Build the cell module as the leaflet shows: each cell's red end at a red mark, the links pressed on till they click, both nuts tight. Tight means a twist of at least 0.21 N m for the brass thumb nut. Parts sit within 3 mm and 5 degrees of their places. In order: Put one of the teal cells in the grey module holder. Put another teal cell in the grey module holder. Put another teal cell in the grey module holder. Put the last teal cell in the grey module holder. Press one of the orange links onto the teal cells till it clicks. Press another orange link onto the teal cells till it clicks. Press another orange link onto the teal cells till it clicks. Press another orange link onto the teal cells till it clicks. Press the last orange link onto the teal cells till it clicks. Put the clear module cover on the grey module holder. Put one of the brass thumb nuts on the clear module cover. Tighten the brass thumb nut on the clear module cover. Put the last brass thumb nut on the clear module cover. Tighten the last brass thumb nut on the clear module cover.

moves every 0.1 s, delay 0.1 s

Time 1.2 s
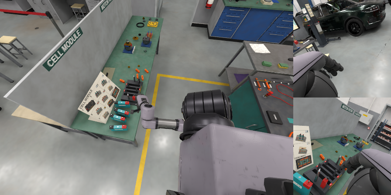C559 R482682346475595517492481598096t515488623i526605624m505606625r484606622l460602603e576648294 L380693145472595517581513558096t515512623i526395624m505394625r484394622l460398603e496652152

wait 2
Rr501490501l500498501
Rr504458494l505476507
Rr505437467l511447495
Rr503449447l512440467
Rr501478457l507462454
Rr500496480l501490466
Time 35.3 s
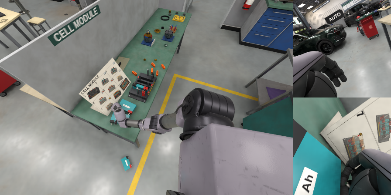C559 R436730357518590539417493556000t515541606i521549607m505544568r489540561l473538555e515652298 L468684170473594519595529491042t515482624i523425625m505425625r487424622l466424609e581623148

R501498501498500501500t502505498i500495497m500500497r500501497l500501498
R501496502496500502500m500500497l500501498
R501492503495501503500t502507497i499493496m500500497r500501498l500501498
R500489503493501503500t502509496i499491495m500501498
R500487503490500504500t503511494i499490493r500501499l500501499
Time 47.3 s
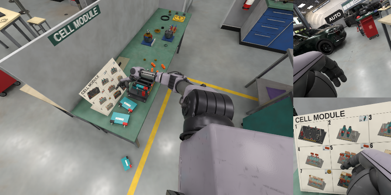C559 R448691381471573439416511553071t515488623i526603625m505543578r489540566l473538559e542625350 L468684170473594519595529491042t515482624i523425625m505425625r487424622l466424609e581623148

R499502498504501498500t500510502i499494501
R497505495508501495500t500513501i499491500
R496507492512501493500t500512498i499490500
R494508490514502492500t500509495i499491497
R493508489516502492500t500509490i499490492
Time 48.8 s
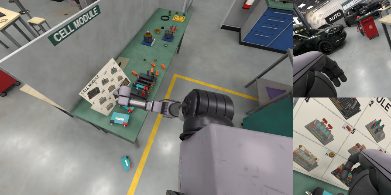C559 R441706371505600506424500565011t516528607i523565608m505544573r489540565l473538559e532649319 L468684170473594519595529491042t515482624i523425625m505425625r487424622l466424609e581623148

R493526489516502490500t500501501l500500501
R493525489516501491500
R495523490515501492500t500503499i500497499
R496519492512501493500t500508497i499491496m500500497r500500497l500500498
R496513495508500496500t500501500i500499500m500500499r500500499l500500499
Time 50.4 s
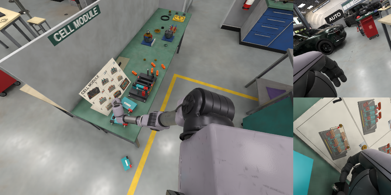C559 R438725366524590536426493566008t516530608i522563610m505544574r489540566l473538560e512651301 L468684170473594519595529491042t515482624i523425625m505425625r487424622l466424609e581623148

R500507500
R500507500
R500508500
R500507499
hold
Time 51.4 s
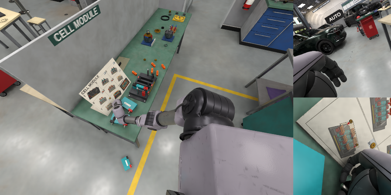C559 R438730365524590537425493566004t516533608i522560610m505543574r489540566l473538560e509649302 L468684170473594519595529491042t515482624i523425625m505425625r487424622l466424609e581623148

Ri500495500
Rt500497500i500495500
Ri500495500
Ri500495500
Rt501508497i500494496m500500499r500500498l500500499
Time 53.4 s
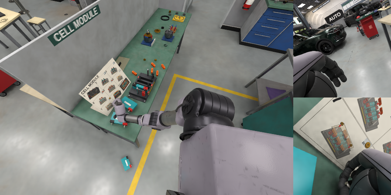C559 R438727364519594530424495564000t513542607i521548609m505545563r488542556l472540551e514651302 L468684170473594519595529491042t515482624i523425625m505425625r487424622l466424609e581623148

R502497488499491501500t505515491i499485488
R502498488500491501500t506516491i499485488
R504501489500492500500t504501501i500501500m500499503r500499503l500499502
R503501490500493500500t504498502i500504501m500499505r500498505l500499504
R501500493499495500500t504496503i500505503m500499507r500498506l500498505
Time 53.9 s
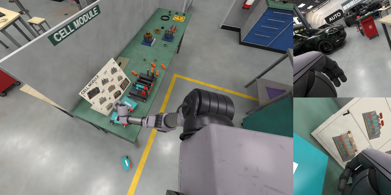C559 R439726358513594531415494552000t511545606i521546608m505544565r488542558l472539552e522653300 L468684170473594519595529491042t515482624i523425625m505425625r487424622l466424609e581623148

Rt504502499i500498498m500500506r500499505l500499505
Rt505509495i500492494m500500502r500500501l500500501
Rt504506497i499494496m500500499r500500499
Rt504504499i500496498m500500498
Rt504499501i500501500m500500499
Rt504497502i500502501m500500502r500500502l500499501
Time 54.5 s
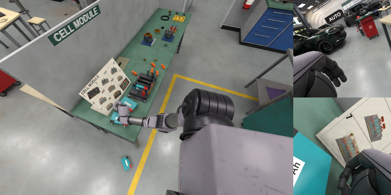C559 R439726357512594531413495550000t512545607i521547608m505544569r489541562l473538556e524654300 L468684170473594519595529491042t515482624i523425625m505425625r487424622l466424609e581623148

Rt504499501i500501500m500500503r500500503l500499502
Rt505508496i500492495m500500501r500500501l500500501
Rt504510495i499491494m500500498r500500498l500501499
Rt504505497i500495496m500500497
Rt503497501i500502501m500500499r500500499
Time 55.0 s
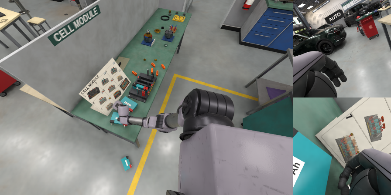C559 R439726357512594531413495550000t512545607i521548609m505544570r489541563l473538557e524654300 L468684170473594519595529491042t515482624i523425625m505425625r487424622l466424609e581623148

Rm500500502r500500502l500499501
Rt505505498i500495497m500500503
Rt505512493i499489492m500500499r500500499l500500499
Rt504510495i499491494m500500497r500500497
Rt504502500i500498499
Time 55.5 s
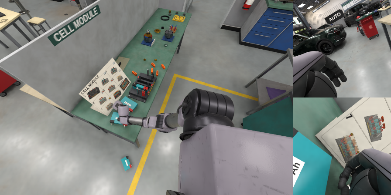C559 R439726357512594531413495550000t512545607i521548608m505544570r489541562l473538556e524654300 L468684170473594519595529491042t515482624i523425625m505425625r487424622l466424609e581623148

Rt504497502i500502501m500500501r500500501l500500501
Ri500502501m500500504r500500503l500500502
Rt504502499i500498498r500500504l500499503
Rt504511494i499490493m500500501r500500501l500500501
Rt504511493m500500497r500500498l500500498
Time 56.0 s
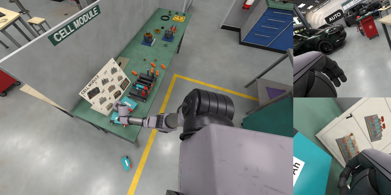C559 R439726357512594531413495550000t513543608i521550609m505544572r489541564l473538558e524654300 L468684170473594519595529491042t515482624i523425625m505425625r487424622l466424609e581623148

Rt504508496i500492495
Rt504500500i500499499
Rm500500501r500500501l500500501
Rt504502499i500497498m500500502
Rt504510494i499491493m500500501r500501500l500501500
Rt504511494i499490493m500500498r500501498l500501498
Rt504509496i499492495m500500497r500500497
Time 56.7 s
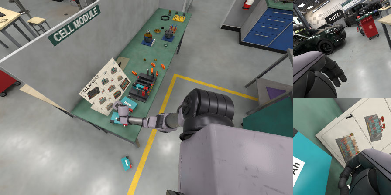C559 R439726357512594531413495550000t512544607i521548608m505544570r489541562l473539556e524654300 L468684170473594519595529491042t515482624i523425625m505425625r487424622l466424609e581623148

Rt504504499i500497498r500500498
Rt504500501i500499500m500500501r500500501l500499501
Rt504497501i500502501m500500503r500499503l500499502
Rt504501499i500498499m500500504r500499503l500499503
Rt504508496i500493495m500500502l500500501
Rt504513492i499488491m500500498r500501498l500501499
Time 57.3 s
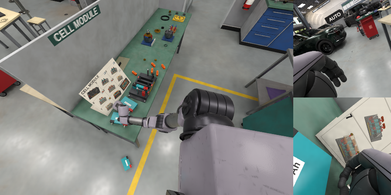C559 R439726357512594531413495550000t513542608i521550610m505543571r489540563l473538557e524654300 L468684170473594519595529491042t515482624i523425625m505425625r487424622l466424609e581623148

Rt504509495i500492494m500500497l500500498
Rt504503499i500497498l500500498
Rt504502500i500498499l500500499
Rt504505498i499495497r500500501
Rt504506497r500499500
Rt504505497
Rt504504498i500496497
hold
Rt504505498i500495497
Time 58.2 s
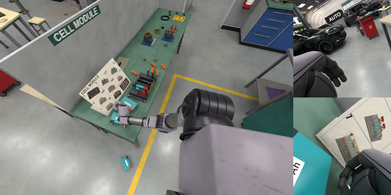C559 R439726357512594531413495550000t513544608i521549609m505543568r488541561l473538555e524654300 L468684170473594519595529491042t515482624i523425625m505425625r487424622l466424609e581623148

Rt504506497i500494496r500501500
hold
Rt504505498i500495497
hold
R500499500
R501492499t503502499i500497498l500500501
R503484499i500498499m500500502r500499501
R506475498499498500500i500497498r500499502l500500502
R510468497498495500500t504506497i500494496m500500501r500500501l500500501
R516462495497492500500m500500499l500500499
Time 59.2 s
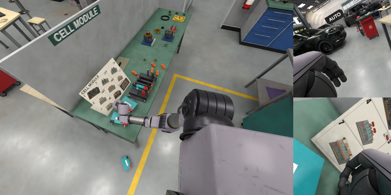C559 R441718356511595530412495548000t513543608i521549609m505543570r489540562l473538556e528655300 L468684170473594519595529491042t515482624i523425625m505425625r487424622l466424609e581623148

R521458493495490500500r500500499l500500499
R522457492494488500500t504504498i500496497r500500499
R520459493494488499500
R516467494495491499500
R511477495496494499500t504506497i500494496
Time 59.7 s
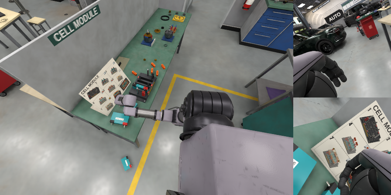C559 R451697353506597524405498531000t513544608i521549609m505543569r489541561l473538555e547653308 L468684170473594519595529491042t515482624i523425625m505425625r487424622l466424609e581623148

R506488497497496500500
R502495500m500500499
Rt504505497i500495496
Ri500495497
hold
Rt503503501i500499502m500500503
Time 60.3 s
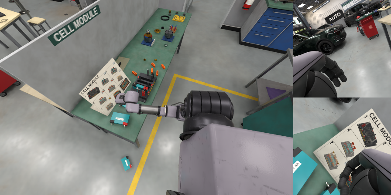C559 R453693352505598521404499526000t513544608i521549609m505543568r489541561l473538555e552650314 L468684170473594519595529491042t515482624i523425625m505425625r487424622l466424609e581623148

Rt503492510i501515514m500499517
Rt500468517i503538518m500519545r500500502l500500501
Rt496452513i504548512m500545552r500499504l500499502
Rt501457506i503537502m500556537r500499505l500499503
Rt503473498i502519497m500540512l500499503
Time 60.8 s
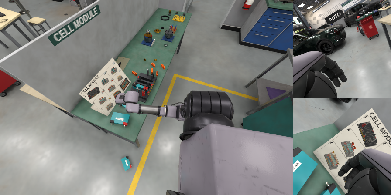C559 R453693352505598521404499526061t511506626i525592628m505571621r489540564l473538557e552650314 L468684170473594519595529491042t515482624i523425625m505425625r487424622l466424609e581623148

Rt504488497i501509497m500520500l500500502
Rm500511499
hold
Rt500499500m500504500 B497499504
B490496513
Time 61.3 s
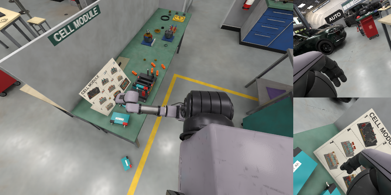C559 R453693352505598521404499526096t515488623i526601626m505605626r489540566l473538559e552650314 L468684170473594519595529491042t515482624i523425625m505425625r487424622l466424609e581623148

B482492525
B473488537
B466485547
B459482557
B454479565
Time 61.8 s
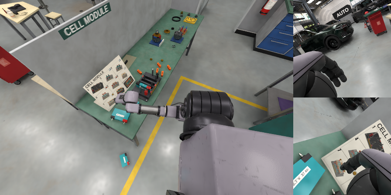C559 R453693351505598521404499526096t515488623i526602626m505606625r489540566l473538559e552650313 L468684170473594519595529491042t515482624i523425625m505425625r487424622l466424609e577623147

B450476571
R501500501500500500500 B446474576
B444472579
R501500500 B444472580
B443472581
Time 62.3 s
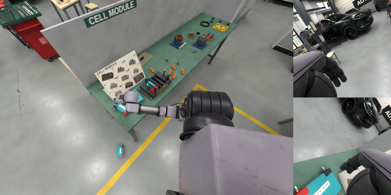C559 R453693351505598522404499527096t515488623i526602626m505606625r489540566l473538559e551650313 L468684169473594519595529491042t515482624i523425625m505425625r487424622l466424609e575623146

B445474577
B447474576
B451476570
B456479563
B462483553
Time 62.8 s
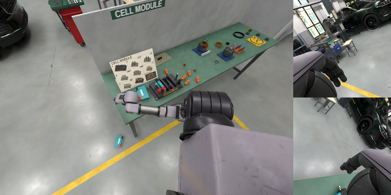C559 R453693352505597522404499527096t515488623i526602626m505606625r489540566l473538559e551650313 L469684170473594519595529491042t515482624i523425625m505425625r487424622l466424609e577623146

B468486545
B476489534
B485493522
B493497510
hold
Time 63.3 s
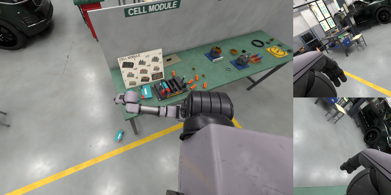C559 R453693352505597522404499527096t515488623i526602626m505606625r489540566l473538559e552650314 L468684170473594519595529491042t515482624i523425625m505425625r487424622l466424609e580623148

hold
hold
hold
hold
hold
R501501503501498503500
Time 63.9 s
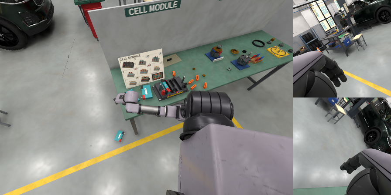C559 R453693351505598521404499526096t515488623i526602626m505606625r489540566l473538559e552650314 L468684170473594519595529491042t515482624i523425625m505425625r487424622l466424609e581623148

R503503506502495507500
R506505510503492510500
R506507513503490511500
R507507516504488512500
R507508518506487511500
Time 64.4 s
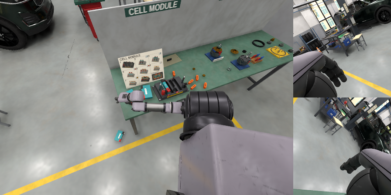C559 R454695356488596525402484514096t515488623i526602626m505606625r489540566l473538559e561646319 L468684170473594519595529491042t515482624i523425625m505425625r487424622l466424609e581623148

R508510520506486508500
R508511523507484504500
R508510526507484499500
R507511526507485495500
R507512526506485494500
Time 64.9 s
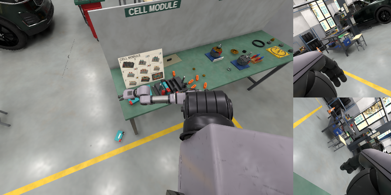C559 R458700368473591531404477484096t515488623i526602626m505606625r489540566l473538559e566637331 L468684170473594519595529491042t515482624i523425625m505425625r487424622l466424609e581623148

R507512526506484493500
R507511526504485491500
R505511524502486489500
R505512522500486489500
R505513521498487490500
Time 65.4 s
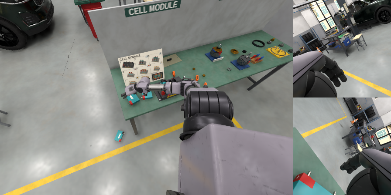C559 R462707382479593532410494458096t515488623i526602626m505606625r489540566l473538559e559629343 L468684170473594519595529491042t515482624i523425625m505425625r487424622l466424609e581623148

R504514517498489493500
R502513511498493496500
R501509505499496498500
hold
hold
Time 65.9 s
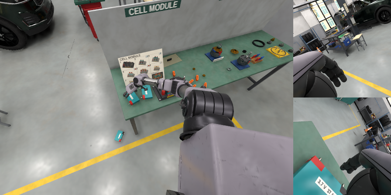C559 R463712388483595526416500445096t515488623i526602626m505606625r489540566l473538559e546630345 L468684170473594519595529491042t515482624i523425625m505425625r487424622l466424609e581623148

hold
R501509499499501500500
R501517499
R501518499
R500515500
R500513501
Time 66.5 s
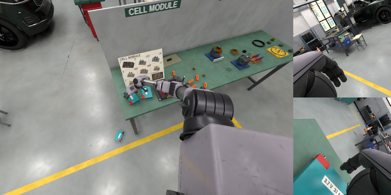C559 R464718388483595525416499446096t515488623i526602626m505606625r489540566l473538559e543633343 L468684170473594519595529491042t515482624i523425625m505425625r487424622l466424609e581623148

R500512501
R500512500
R500511500
R501507500
Ri500504499
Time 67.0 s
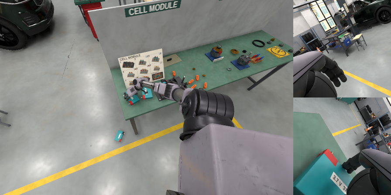C559 R463724388483595525416499446096t515488623i526603625m505606625r489540566l473538559e537635340 L468684170473594519595529491042t515482624i523425625m505425625r487424622l466424609e581623148

hold
Rt500502501i500501500m500499500
Rt500505501m500495500
Rt500508501m500492500
Rt500507501m500490500
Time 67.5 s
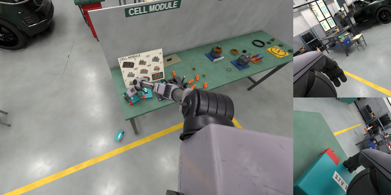C559 R464725388483595526416500446096t515490624i526606624m505604625r489540566l473538559e536635340 L468684170473594519595529491042t515482624i523425625m505425625r487424622l466424609e581623148

Rt500506500m500495500
Rt500505501i500495502m500498500
Rt500518502i499488503m500492500r500500497l500500498
R500500500t501530501i499483504m500485500
Rt501534500i499483504m500483500r500500497l500500497
Rt501535499i499484503m500482499r500500497
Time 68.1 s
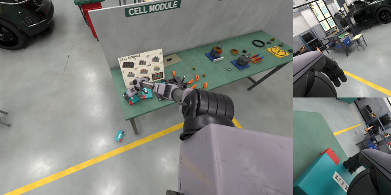C559 R464725388483595526416500446088t515497625i526602625m505599625r489540564l473538558e536635340 L468684170473594519595529491042t515482624i523425625m505425625r487424622l466424609e581623148

Ri499483503r500500497l500500498
Ri499483503r500500497l500500498
Rt502534499i499485503r500500497l500500498
hold
Ri499485503r500501497l500501498
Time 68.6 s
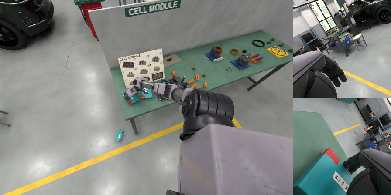C559 R464725388483595525416500446087t515498625i525601626m505598625r489540560l473538555e536635340 L468684170473594519595529491042t515482624i523425625m505425625r487424622l466424609e581623148

hold
hold
R500499500i499484503r500501499l500501498
R500496500
R500492500
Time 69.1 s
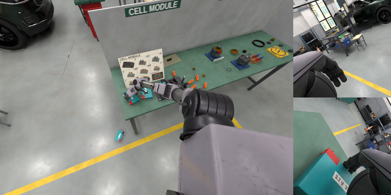C559 R464725388483595525416500446087t515498625i525601626m505598625r488541556l473539552e536635340 L468684170473594519595529491042t515482624i523425625m505425625r487424622l466424609e581623148

R499487501i499485503r500501499l500501499
R498483502
R499480501
R500485500
hold
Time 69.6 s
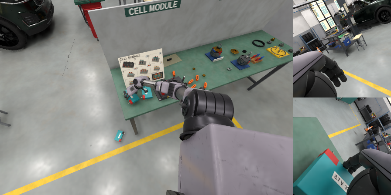C559 R464718388483595526416500446087t515498625i525601626m505598625r488543555l472540550e542633342 L468684169473594519595529491042t515482624i523425625m505425625r487424622l466424609e581623148

hold
R499497501
Ri500486503
hold
R499498502
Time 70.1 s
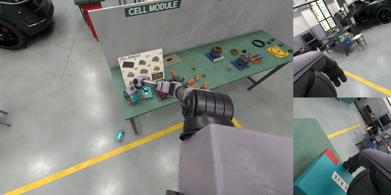C559 R464718388483595526416500446087t515498625i525601626m505598625r488543555l472540550e543632343 L468684170473594519595529491042t515482624i523425625m505425625r487424622l466424609e581623148

R499497503
hold
hold
hold
R503490499500497500500
